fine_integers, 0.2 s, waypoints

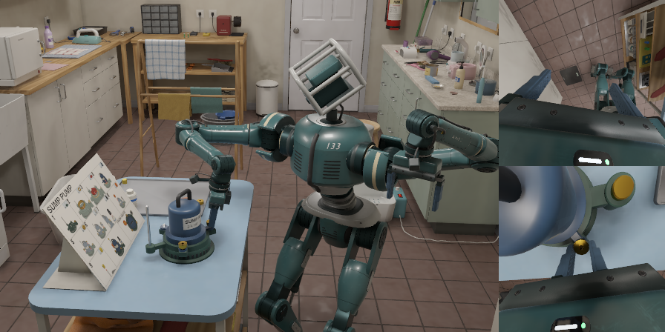R 401 -229 81, 12 -16 -98, -78 -63 1, 27. L 332 402 319, 0 0 -100, 0 -100 0, 110. Base. Camera 1560 783 924, -74 -55 -39, -59 80 0
40110,-22887,8091,27400,-13060,2729,2682,33153,40215,31876,31401,-10,-76,11000,0,0,0

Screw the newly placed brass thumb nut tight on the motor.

40152,-22808,8189,25520,-16108,2633,3683,33109,40244,31854,31397,-5,-71,11000,-5,-1,0
